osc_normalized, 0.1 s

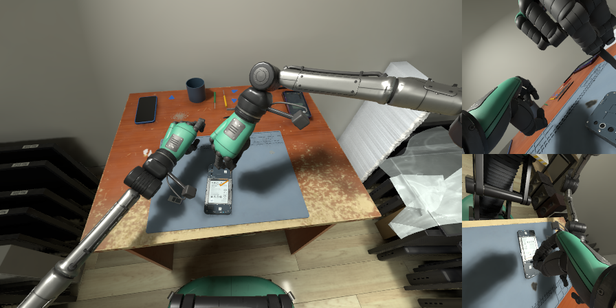R 428 -3 847, 11 2 -99, -72 69 -7, 0, tips 13 38 124, 21 48 122, 4 54 123, -9 33 67, -19 34 62. L 548 95 825, 73 -26 -63, -52 38 -76, 10, tips 17 -29 107, 18 -65 108, 6 -43 74, -10 -40 66, -21 -40 60. Base. Head 0 44. Camera 148 0 1258, 60 0 -80, 0 -100 0

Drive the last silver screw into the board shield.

[0.007, -0.005, 0.000, 0.006, -0.001, 0.248, 0.99, 0.000, 0.000, 0.000, 0.000, 0.000, 0.000, 0.000, 0.000, 0.000, 0.000, 0.000, 0.000, 0.000, 0.000, 0.000, 0.000, 0.000, 0.000, 0.000, 0.000, 0.000, 0.78, 0.000, 0.000, 0.000, 0.000, 0.000, 0.000, 0.000, 0.000, 0.000, 0.000, 0.000, 0.000, 0.000, 0.000, 0.000, 0.000, 0.000, 0.000, 0.000, 0.000]
